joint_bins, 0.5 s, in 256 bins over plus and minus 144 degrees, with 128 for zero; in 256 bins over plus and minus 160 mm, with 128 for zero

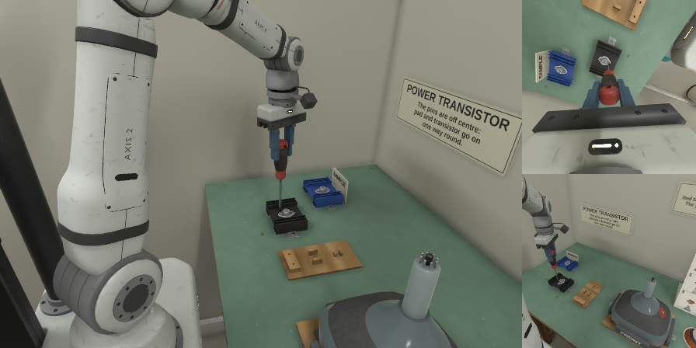R joints -41 11 106 0 63 106, 409 298 961, 0 -1 -100, -91 -42 1, 31. Torso joints 363. Camera 189 -386 1285, 21 86 -47, 97 -24 -1

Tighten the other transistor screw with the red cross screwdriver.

128 128 128 128 128 73 50 128
